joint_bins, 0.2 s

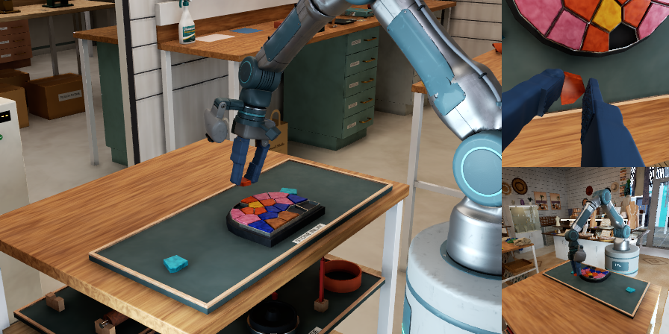R joints 29 39 95 20 45 -5, 592 -253 955, 16 19 -97, 59 77 25, 27. Torso joints 210. Base. Camera 134 1070 1516, 29 -89 -35, -95 -30 -1

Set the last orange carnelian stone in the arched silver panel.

124 132 120 119 150 59 45 128 128 128 128
